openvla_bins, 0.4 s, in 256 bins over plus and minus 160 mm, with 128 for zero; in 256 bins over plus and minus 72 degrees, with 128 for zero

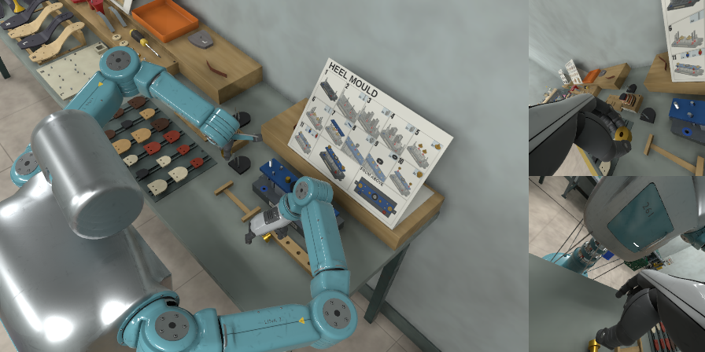R 2 158 1209, -3 47 88, -99 14 -10, 44, tips 15 8 124, 16 89 126, 6 44 74. L -104 -67 1276, 1 63 78, 20 76 -62, 21, tips 16 -28 124, 25 -65 125, 7 -64 125. Base. Camera 1176, -1 -63 -78

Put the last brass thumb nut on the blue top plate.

128 122 151 151 155 158 83 128 130 128 128 122 128 128 128 128 128 128 128 128 128 128 17 128 128 128 128 128 128 128 128 128 128 128 128
